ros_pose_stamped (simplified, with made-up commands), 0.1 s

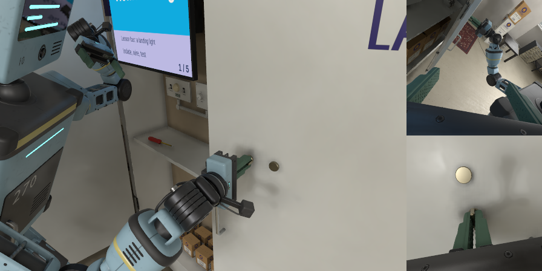R 662 -23 1075, 54 84 0, 0 0 -100, 6. L 244 261 1249, 59 -64 -50, -47 -77 43, 110. Camera 630 -667 1425, -9 91 -40, 100 8 -4
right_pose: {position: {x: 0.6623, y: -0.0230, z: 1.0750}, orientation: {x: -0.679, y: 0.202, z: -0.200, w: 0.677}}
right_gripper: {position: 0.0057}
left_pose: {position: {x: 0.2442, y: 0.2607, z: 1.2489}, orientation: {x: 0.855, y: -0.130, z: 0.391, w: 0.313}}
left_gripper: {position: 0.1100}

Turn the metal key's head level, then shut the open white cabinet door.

right_pose: {position: {x: 0.6840, y: 0.0085, z: 1.0770}, orientation: {x: -0.674, y: 0.220, z: -0.218, w: 0.671}}
right_gripper: {position: 0.0000}
left_pose: {position: {x: 0.2446, y: 0.2617, z: 1.2485}, orientation: {x: 0.855, y: -0.130, z: 0.391, w: 0.314}}
